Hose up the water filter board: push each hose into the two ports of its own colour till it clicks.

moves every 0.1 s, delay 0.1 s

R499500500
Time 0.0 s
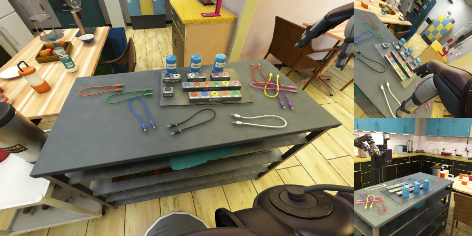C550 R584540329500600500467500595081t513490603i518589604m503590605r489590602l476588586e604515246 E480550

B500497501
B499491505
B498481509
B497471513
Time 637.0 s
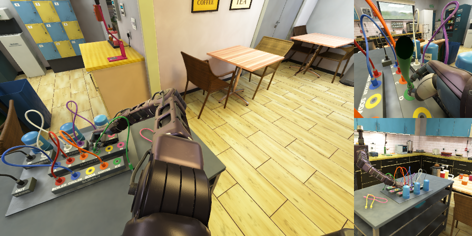C541 R410632347468569436407490536000t506531603i516549605m506538553r491536547l482535542e496571345 E414541

Rt514526488i503475487
Ri503477488
Rt515527487
hold
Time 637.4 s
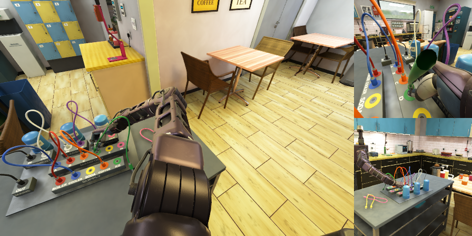C541 R410632348468570437407489536001t506529604i515548605m506538553r491536547l482535542e497570345 E414541

R501502499
R501499499
R503496499t514528486
R508495498
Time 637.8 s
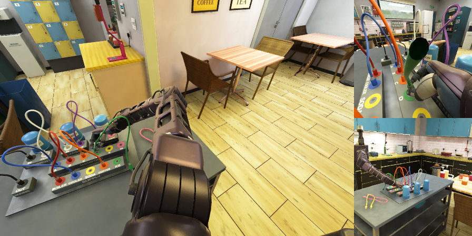C541 R410632347468571437407490536002t510529604i514549605m506538553r491536547l482535542e497569345 E414541

R511495497t510526487i503478489
Rt503518493i502485494
Rt495510497i501489496
R500499499t492510497
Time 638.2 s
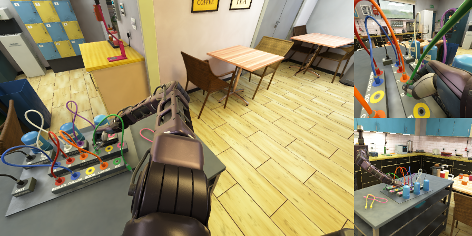C541 R413630347468571437407490536000t523531603i513550605m506538553r491536547l482535542e499565345 E414541

Rt492510497i502488496
hold
hold
hold
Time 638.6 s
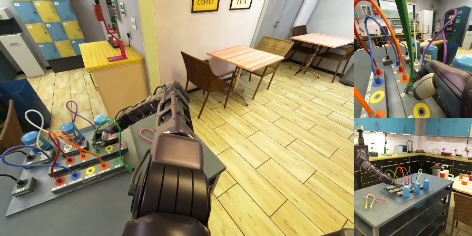C541 R414630347468571437407490536003t515529604i513551605m506538553r491536547l482535542e499565345 E414541

R495499503
R491499506
R493500504
R497500501
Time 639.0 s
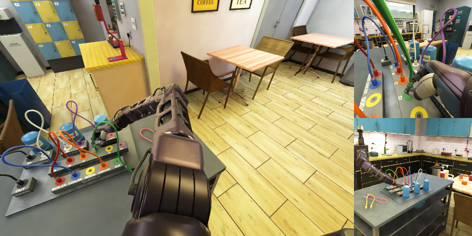C541 R411630349468571437407490536003t514529604i513551605m506538553r491536547l482535542e498567345 E414541

hold
hold
hold
R500499499
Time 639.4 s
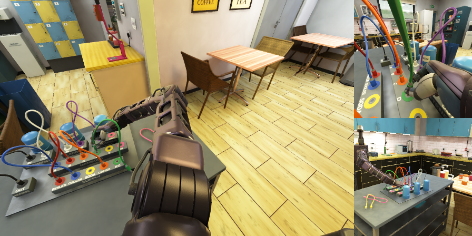C541 R411630349468571437407490536003t514529604i513551605m506538553r491536547l482535542e498568345 E414541

hold
R500500498
R501501497
R502502496
